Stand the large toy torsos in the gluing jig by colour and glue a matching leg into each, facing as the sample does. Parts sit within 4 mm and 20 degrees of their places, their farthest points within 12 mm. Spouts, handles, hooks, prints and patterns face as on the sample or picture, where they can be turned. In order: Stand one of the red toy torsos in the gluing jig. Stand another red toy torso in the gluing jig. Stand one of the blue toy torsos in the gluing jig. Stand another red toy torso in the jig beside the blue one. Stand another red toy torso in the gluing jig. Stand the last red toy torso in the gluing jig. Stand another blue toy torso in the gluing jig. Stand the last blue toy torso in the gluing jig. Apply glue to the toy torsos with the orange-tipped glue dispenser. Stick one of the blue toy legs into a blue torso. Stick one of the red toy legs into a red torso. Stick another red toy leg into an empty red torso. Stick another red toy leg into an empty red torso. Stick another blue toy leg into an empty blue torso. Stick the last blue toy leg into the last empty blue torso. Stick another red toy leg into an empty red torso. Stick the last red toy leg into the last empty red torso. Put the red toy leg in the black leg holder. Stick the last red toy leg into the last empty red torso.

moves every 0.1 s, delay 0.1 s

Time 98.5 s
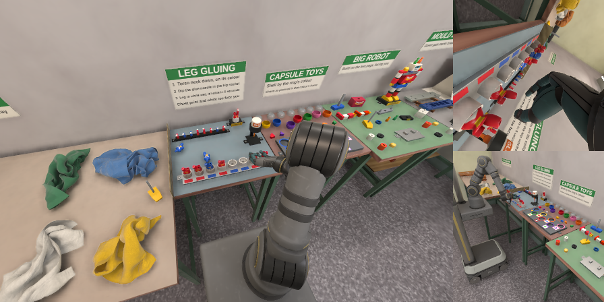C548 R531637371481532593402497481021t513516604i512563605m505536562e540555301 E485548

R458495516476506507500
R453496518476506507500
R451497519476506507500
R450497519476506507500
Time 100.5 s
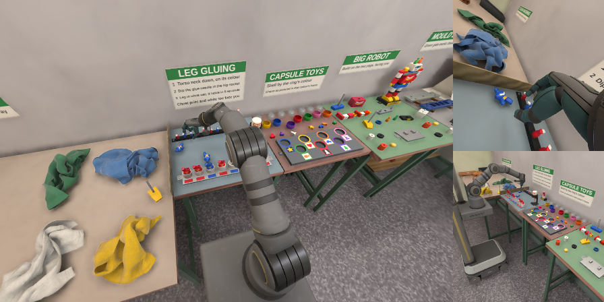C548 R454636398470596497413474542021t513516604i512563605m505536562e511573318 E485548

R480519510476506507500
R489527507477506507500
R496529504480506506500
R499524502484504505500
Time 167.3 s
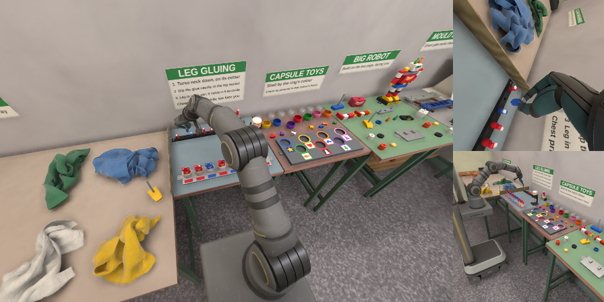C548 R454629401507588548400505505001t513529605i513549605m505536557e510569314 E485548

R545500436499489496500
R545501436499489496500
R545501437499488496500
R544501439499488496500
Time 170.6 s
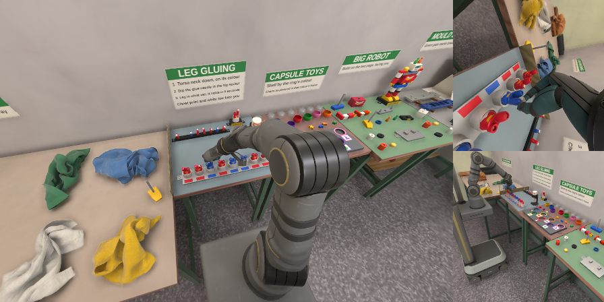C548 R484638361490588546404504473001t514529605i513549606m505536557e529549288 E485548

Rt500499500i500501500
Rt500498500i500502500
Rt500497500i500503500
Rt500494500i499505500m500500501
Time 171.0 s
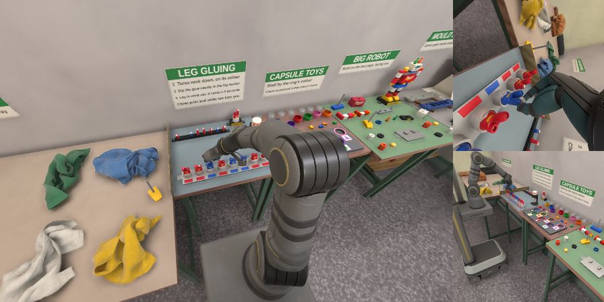C548 R484638361490588546404504473004t513527605i513551606m505536557e529549288 E485548

Rt500491499i500509499m500500502
Rm500499503
Rt500496500i500505500m500499503
Rt499499500m500500502
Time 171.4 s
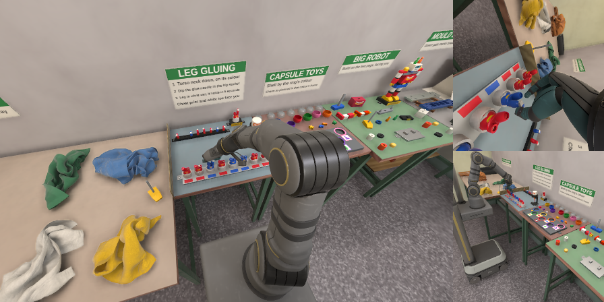C548 R484638361490588546404504473016t513519604i513559605m505536559e529549288 E485548

Rm500501503
R500498501m500501501
R500492501m500501501
R500486502m500500501
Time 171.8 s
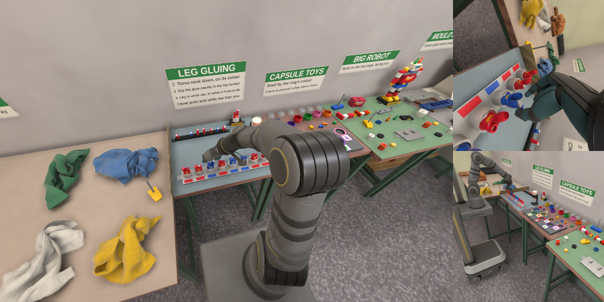C548 R484638361490588546404503473017t513519605i513560606m505536562e529549288 E485548

R499486506499497500500m500500501
R498489513498494499500
R495494527496491499500
R492497542495489499500
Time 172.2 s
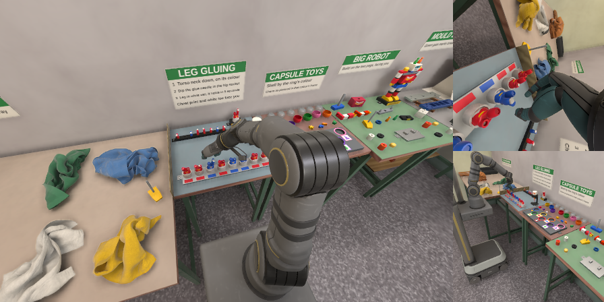C548 R483634364489589544405504469017t513519605i513560606m505536562e529549288 E485548

R489499557494487498500
R488500565494487498500
R489501563495487498500
R491503553495487498500
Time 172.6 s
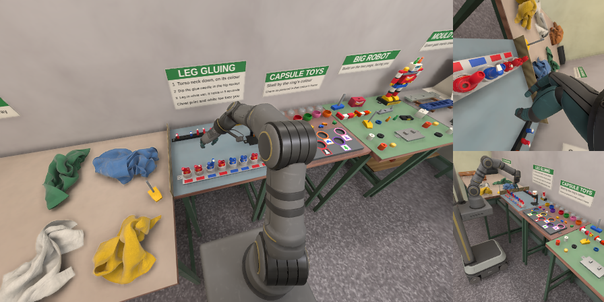C548 R479633381485592536410503456017t513519605i513560606m505536562e528557305 E485548

R494510537495487498500
R497517523495487499500
R499520511496488499500
R500519505497490499500
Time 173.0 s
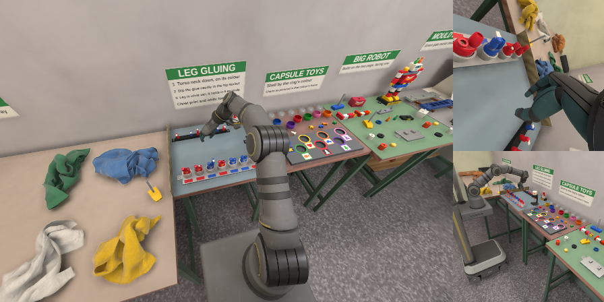C548 R477637392482595527418501443017t513519605i513560606m505536562e524573322 E485548

R500513502
hold
hold
hold
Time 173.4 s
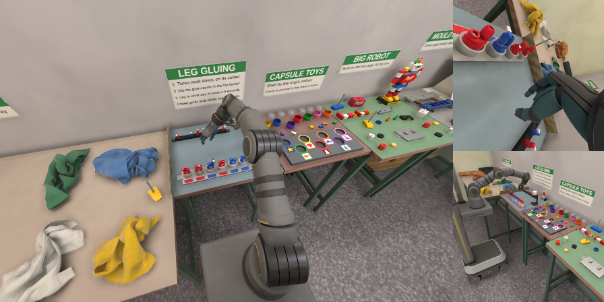C548 R477641393481595524422500437017t513519605i513560606m505536562e523580326 E485548

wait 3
R500499500
hold
hold
B504499500
B515495500
B530490500
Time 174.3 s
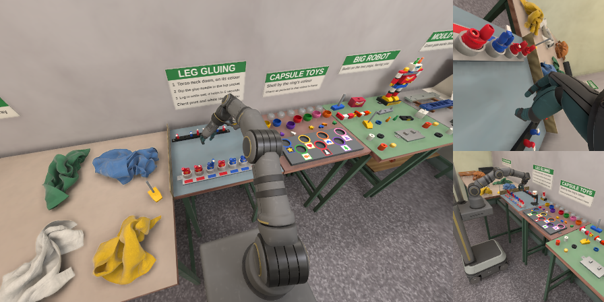C548 R477641394481595524422501437017t513519605i513560606m505536562e523580327 E485548

B543485500
R501501503 B550483500
B549484500
B542486500
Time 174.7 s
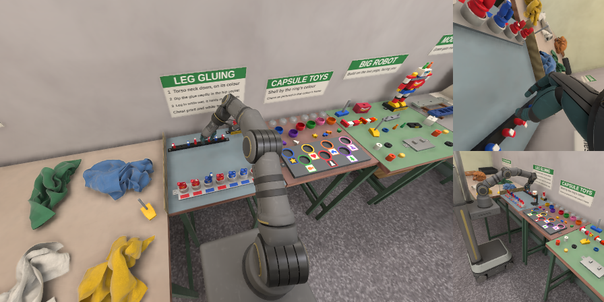C548 R477643400481595524423500437017t513519605i513560606m505536562e524582333 E485548

B530490500
B515495500
hold
hold
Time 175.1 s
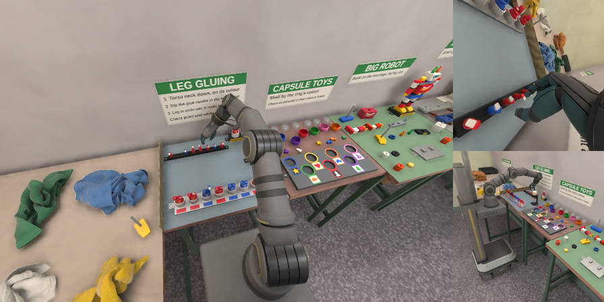C548 R478644393481595524423500437017t513519605i513560606m505536562e524582326 E485548

hold
hold
hold
hold
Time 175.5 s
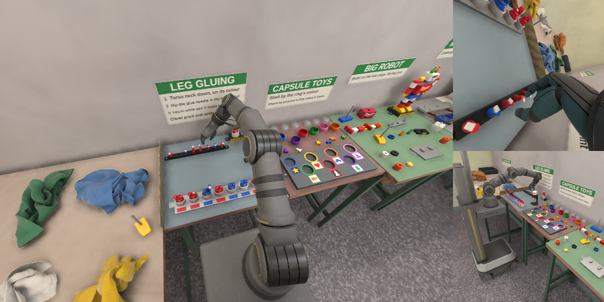C548 R478643393481595524422501437017t513519605i513560606m505536562e524582327 E485548

R501506500500498500500t500502500i500498500
R502513500500496500500t501507499i501492499m500500499
R501519500t500502500i500497500m500501500
R501520500t500506499i500493499m500500499
R501516500t499499500i499502500m500500501
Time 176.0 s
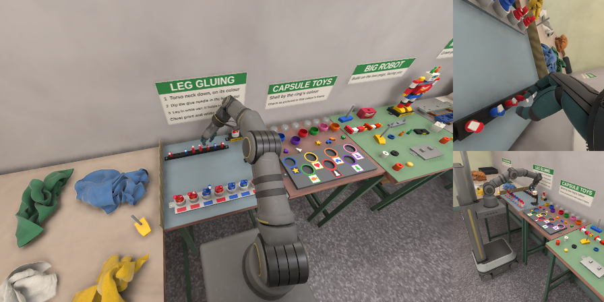C548 R478646393480595523424501435011t513523604i513555605m505536562e524584328 E485548

R501512500
hold
hold
Rt500499500
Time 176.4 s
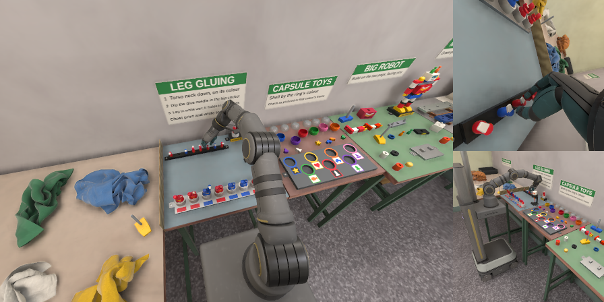C548 R478651393480595523425501434012t512522604i513557605m505537563e524586329 E485548

R500500500
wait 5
R501500499
hold
hold
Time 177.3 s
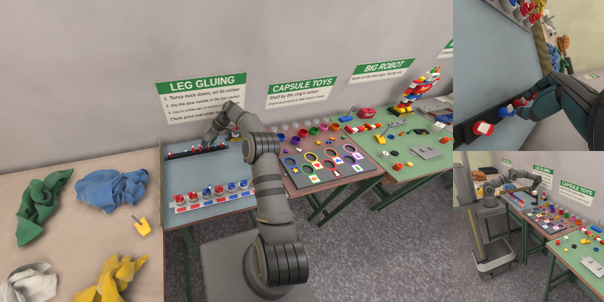C548 R478651393480595523425501434013t512521604i513557605m505537563e524586329 E485548

hold
Rt500502500i500497500
Rt500504500i500495500
Rt500504500
Rt500504500i500495500
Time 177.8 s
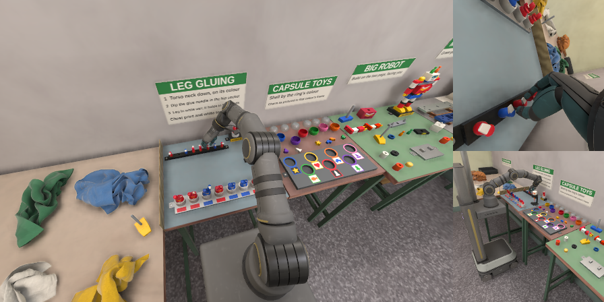C548 R478651393480595523425501434009t512524604i513554605m505537563e524586329 E485548

Rt500503500i500495500
Rt500503500i500495500
Rt500503500i501495500
Rt500504500i501494500
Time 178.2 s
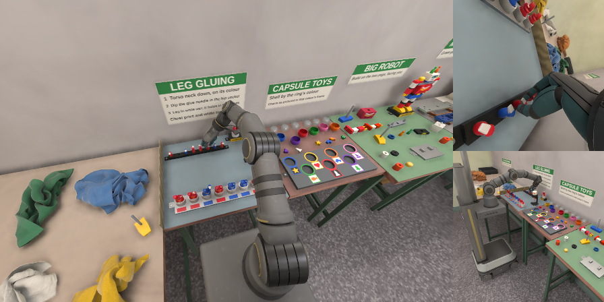C548 R478651393480595523425501434003t513527604i513549606m505537563e524586329 E485548

Rt500501500i500498499
Rt501503499i501495498m500500498
R500499500m500500497
R500496500t501506499i501494499
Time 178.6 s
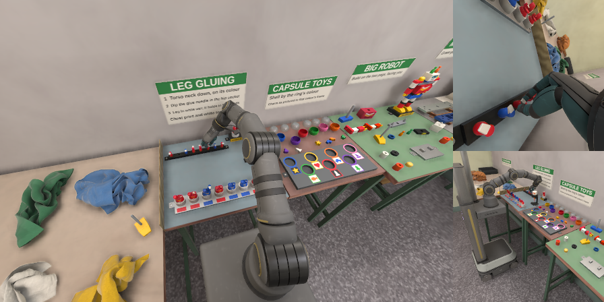C548 R478651393480595523425501434002t513527605i514547605m505537562e524586329 E485548

R500491500m500500497
R500483500t500506499
R501475500
R501467500500502501500
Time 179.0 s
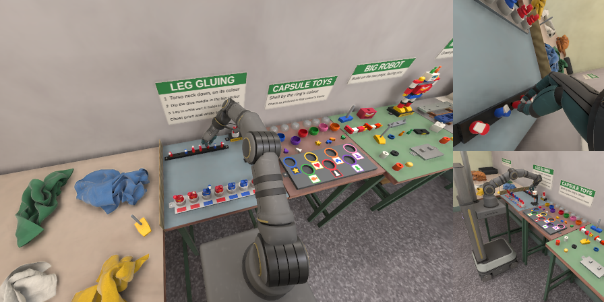C548 R478648393480595524425501434001t513528605i514547606m505537558e524585328 E485548

R501462500500504501500
R504462496500506501500
R510465491499507500500
R520474482499508500500
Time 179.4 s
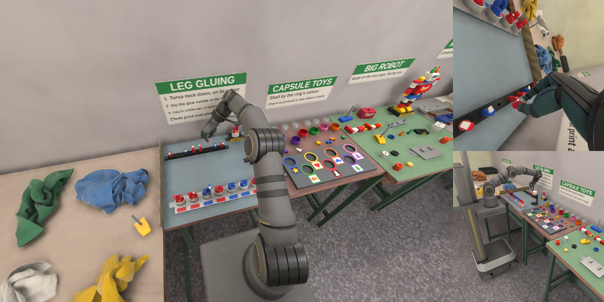C548 R479637393481595524422500438001t512528605i514547606m505537558e525580326 E485548

R530483473500508500500
R541491463500509500500t501506498m500500499
R548496456500509500500i501493497
R552499452499509500500
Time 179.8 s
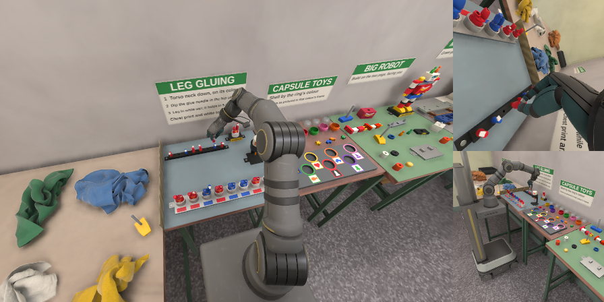C548 R489631384483595526416500445001t512528605i514547606m505537558e530568316 E485548

R554500451499509500500i501494498m500500499
R554501451499508500500
R554500451499508500500
R554500451499508500500
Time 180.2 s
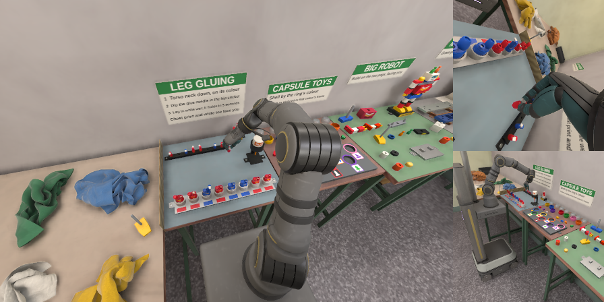C548 R506631369485595528411500454001t512528604i514547606m505537557e536556301 E485548

R554500451499509500500
R552500453499509500500
R549501456499509500500
R541503463499508500500
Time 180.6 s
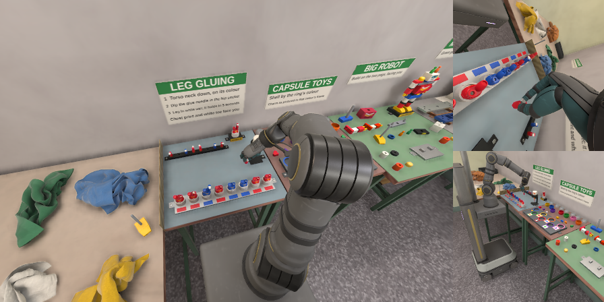C548 R523631353488595529407499463001t512528604i514547606m505537557e536550286 E485548

R532506471500508500500
R520509482500507500500
R511510490499506500500
R505508496499504500500
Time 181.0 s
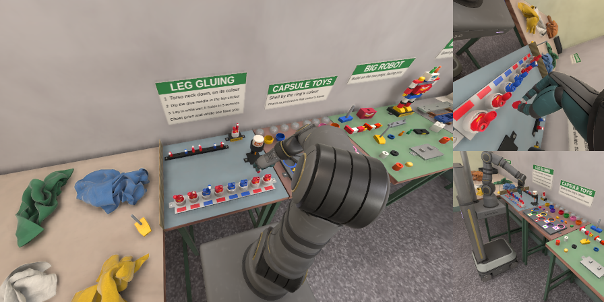C548 R533633344490595530404499472001t512528604i514547606m505537557e535549279 E485548

hold
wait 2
R500500501
hold
hold
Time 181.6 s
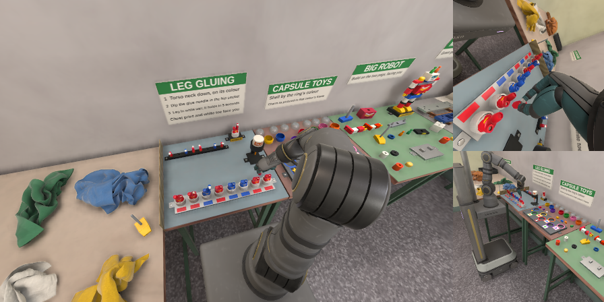C548 R534635344491595530403499474001t512528604i514547606m505537557e536549279 E485548

hold
R500500502t502506499
hold
hold
hold
